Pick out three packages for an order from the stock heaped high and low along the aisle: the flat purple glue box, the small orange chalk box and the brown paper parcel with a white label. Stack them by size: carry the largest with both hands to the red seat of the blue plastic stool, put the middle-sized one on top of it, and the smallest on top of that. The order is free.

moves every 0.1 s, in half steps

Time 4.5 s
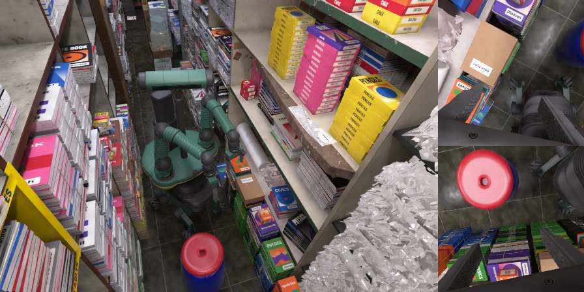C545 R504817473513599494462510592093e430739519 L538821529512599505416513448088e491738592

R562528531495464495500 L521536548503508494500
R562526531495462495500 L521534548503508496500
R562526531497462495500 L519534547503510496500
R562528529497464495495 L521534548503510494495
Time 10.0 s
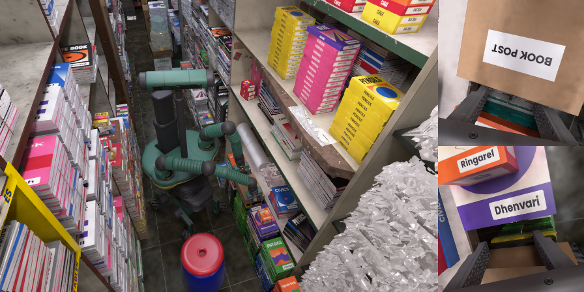C545 R582902510525597507408526472069e494803506 L563902570525597508408526471069e523762554

R494506511 L502504486
R494500515500496498500 L502502486500504500500
R494500513 L504500484
R494500513 L504498484
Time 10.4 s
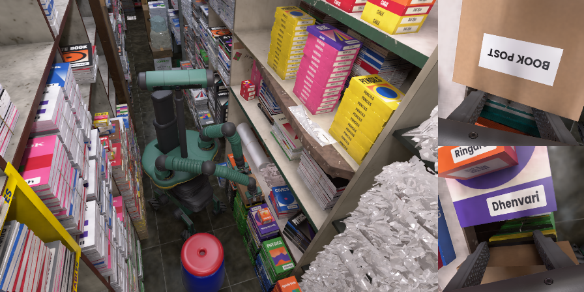C545 R582903511526596507408527470069e494803506 L564903568525597508407526473069e524763553

hold
hold
R491498521 L505498479
R488496525 L508496473
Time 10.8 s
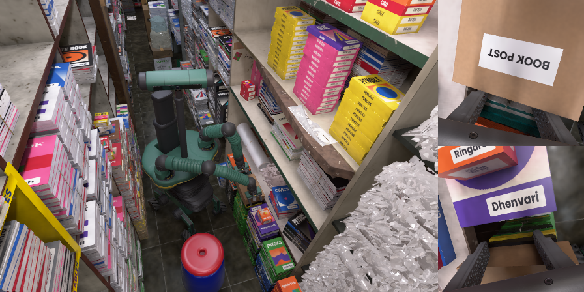C545 R581903511526596507408527470069e494802506 L564903568525597508407526473069e524763553

R490484527 L508484471
R490466529 L508466473
R489444531 L506444475
R486430530 L502428474
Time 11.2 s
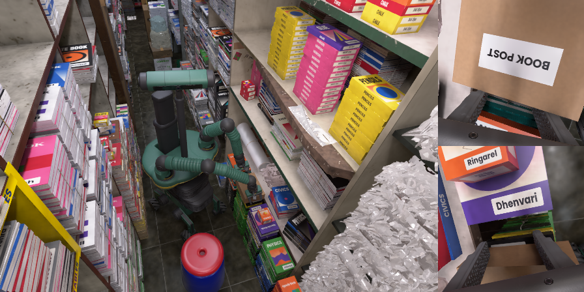C545 R581897510525596507408526470069e493798505 L563897568524597508407526474069e521758558

R480418525 L496416471
R474412525 L490408468
R469406520 L484404467498502498500
R462408515502500500500 L483406463498504498500
